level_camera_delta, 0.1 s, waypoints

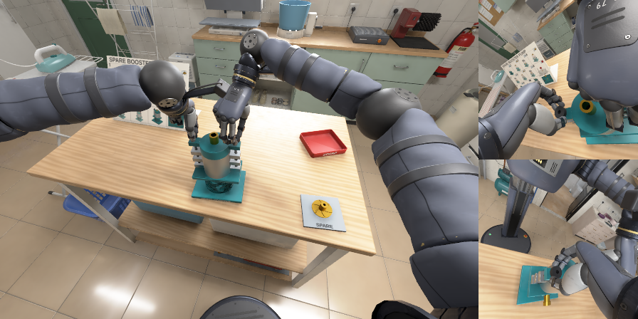R -10 344 398, 0 100 0, -57 0 -82, 19, tips 15 30 124, 24 62 125, 6 64 125, -10 42 56, -22 42 51. L -133 344 414, 0 100 0, 18 0 -98, 18, tips 15 -30 124, 24 -62 125, 5 -64 125, -10 -43 56, -22 -42 51. Base. Head -6 48. Camera 589, 0 74 67, 100 0 0

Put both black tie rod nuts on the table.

R499498500499501500486t501520494i498492497m499489496r500500500l500500500 L498498500500500500486t501480493i498511496m500510496r500500500l500500500 B500500500
